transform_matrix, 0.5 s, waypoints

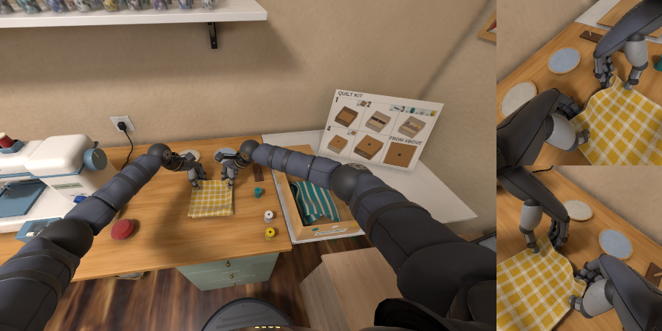R 601 10 33, -33 21 -92, 91 35 -24, 23, tips 15 28 124, 21 65 125, 4 65 125, -12 66 122, -28 68 109. L 613 124 32, -36 -16 -92, -86 45 25, 22, tips 15 -28 124, 21 -65 125, 4 -65 125, -13 -66 122, -28 -68 109. Base. Head -8 48. Camera 128 -11 658, 66 -9 -74, -14 -99 0
right matrix: -0.268 0.906 -0.327 0.601 0.915 0.346 0.208 0.010 0.302 -0.244 -0.922 0.033; gripper: 0.023; thumb: 0.015 0.028 0.124; index: 0.021 0.065 0.125; middle: 0.004 0.065 0.125; ring: -0.012 0.066 0.122; little: -0.028 0.068 0.109
left matrix: -0.368 -0.859 -0.356 0.613 -0.881 0.445 -0.163 0.124 0.298 0.253 -0.920 0.032; gripper: 0.022; thumb: 0.015 -0.028 0.124; index: 0.021 -0.065 0.125; middle: 0.004 -0.065 0.125; ring: -0.013 -0.066 0.122; little: -0.028 -0.068 0.109
base: 0.000 0.000 0.000
head: -0.139 0.836

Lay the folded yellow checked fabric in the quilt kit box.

right matrix: -0.323 0.936 -0.140 0.643 0.916 0.346 0.203 0.007 0.238 -0.063 -0.969 0.057; gripper: 0.024; thumb: 0.015 0.027 0.124; index: 0.021 0.066 0.125; middle: 0.004 0.066 0.125; little: -0.028 0.069 0.109
left matrix: -0.421 -0.892 -0.162 0.655 -0.881 0.445 -0.161 0.127 0.216 0.075 -0.974 0.055; gripper: 0.024; thumb: 0.015 -0.027 0.124; index: 0.021 -0.066 0.125; middle: 0.004 -0.066 0.125; ring: -0.012 -0.066 0.122; little: -0.028 -0.069 0.109
